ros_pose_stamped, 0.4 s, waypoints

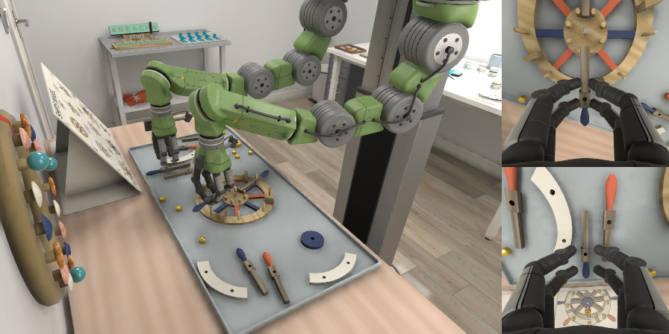R 622 -225 55, 0 0 -100, 4 100 0, 25, tips 19 -20 147, 18 21 147, -18 21 147, -18 -20 146. L 584 41 72, 0 0 -100, -37 93 0, 7, tips 18 10 146, 18 -13 146, -18 -15 146, -18 14 146. Base. Camera 881 723 630, -43 -72 -54, -87 50 3
right_pose: {position: {x: 0.6217, y: -0.2248, z: 0.0554}, orientation: {x: 0.019, y: 1.000, z: 0.002, w: 0.002}}
right_gripper: {position: 0.0250}
right_thumb: {thumb_x: 0.0185, thumb_y: -0.0203, thumb_z: 0.1467}
right_index: {index_x: 0.0184, index_y: 0.0207, index_z: 0.1467}
right_middle: {middle_x: -0.0184, middle_y: 0.0206, middle_z: 0.1467}
right_ring: {ring_x: -0.0184, ring_y: -0.0202, ring_z: 0.1462}
left_pose: {position: {x: 0.5837, y: 0.0410, z: 0.0720}, orientation: {x: -0.186, y: 0.983, z: 0.002, w: 0.001}}
left_gripper: {position: 0.0067}
left_thumb: {thumb_x: 0.0185, thumb_y: 0.0100, thumb_z: 0.1463}
left_index: {index_x: 0.0184, index_y: -0.0127, index_z: 0.1465}
left_middle: {middle_x: -0.0184, middle_y: -0.0148, middle_z: 0.1462}
left_ring: {ring_x: -0.0184, ring_y: 0.0139, ring_z: 0.1462}
base: {forward: 0.0000, left: 0.0000, turn_left: 0.000}

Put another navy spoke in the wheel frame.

right_pose: {position: {x: 0.6213, y: -0.2240, z: 0.0526}, orientation: {x: 0.018, y: 1.000, z: 0.002, w: 0.001}}
right_gripper: {position: 0.0256}
right_thumb: {thumb_x: 0.0185, thumb_y: -0.0207, thumb_z: 0.1469}
right_middle: {middle_x: -0.0184, middle_y: 0.0202, middle_z: 0.1472}
right_ring: {ring_x: -0.0184, ring_y: -0.0203, ring_z: 0.1461}
left_pose: {position: {x: 0.5840, y: 0.0419, z: 0.0691}, orientation: {x: -0.184, y: 0.983, z: 0.002, w: 0.000}}
left_gripper: {position: 0.0000}
left_thumb: {thumb_x: 0.0184, thumb_y: -0.0013, thumb_z: 0.1416}
left_index: {index_x: 0.0184, index_y: 0.0035, index_z: 0.1393}
left_middle: {middle_x: -0.0184, middle_y: 0.0026, middle_z: 0.1395}
left_ring: {ring_x: -0.0184, ring_y: -0.0026, ring_z: 0.1396}
base: {forward: -0.0001, left: 0.0000, turn_left: 0.000}
